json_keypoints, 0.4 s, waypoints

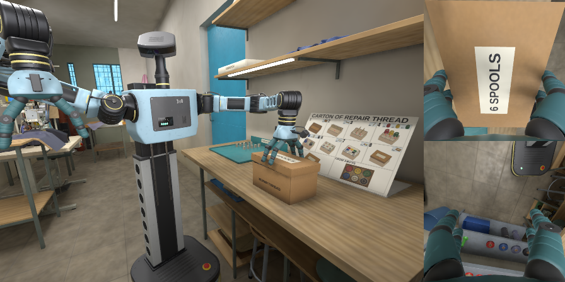R 335 -441 295, 0 0 -100, 0 100 0, 112, tips 19 -66 131, 19 66 131, -19 66 131, -19 -66 131. L 533 213 123, -5 -4 -100, -27 -96 5, 112, tips 19 79 123, 19 -79 123, -19 -79 123, -19 79 123. Base. Camera 886 -449 354, -74 64 -20, 67 75 -5
{"right": {"points": [335.3, -441.3, 415.4, 335.1, -507.0, 295.3, 335.0, -375.3, 295.4], "thumb": [18.6, -65.9, 131.2], "index": [18.6, 65.7, 131.2], "middle": [-18.6, 65.7, 131.2], "ring": [-18.6, -65.7, 131.2]}, "left": {"points": [538.7, 218.3, 242.4, 515.5, 150.1, 126.0, 550.6, 276.8, 119.2], "thumb": [18.7, 78.9, 122.7], "index": [18.6, -78.7, 122.9], "middle": [-18.6, -78.8, 122.8], "ring": [-18.6, 78.8, 122.6]}, "base": [0.0, 0.0, 0.000]}

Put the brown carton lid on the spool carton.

{"right": {"points": [335.2, -441.3, 415.3, 335.1, -507.2, 295.2, 335.0, -375.5, 295.3]}, "left": {"points": [531.0, 212.7, 232.8, 513.5, 148.7, 113.0, 548.8, 275.6, 112.5], "thumb": [18.7, 75.6, 124.6], "index": [18.6, -72.4, 126.1], "middle": [-18.6, -72.4, 126.1], "ring": [-18.6, 73.0, 125.5]}, "base": [-0.2, 0.0, 0.000]}
